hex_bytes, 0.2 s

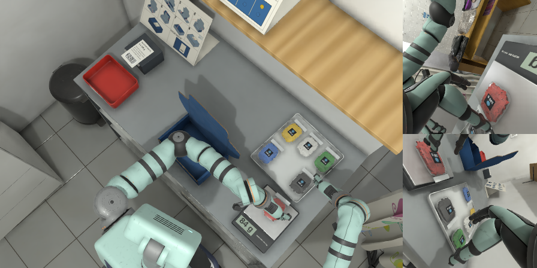R 395 1398 267, 29 91 31, -73 0 69, 77, tips 12 -6 105, 18 84 105, 3 85 105. L 218 1415 196, 28 93 25, -73 3 68, 78, tips 12 6 105, 18 -85 106, 3 -85 105. Base. Camera 1511, -3 95 32, 100 3 0

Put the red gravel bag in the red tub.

8008008008008008000AB80080080080080080080080080088A82A8DE80080080007A800800800800800800800800800800800800
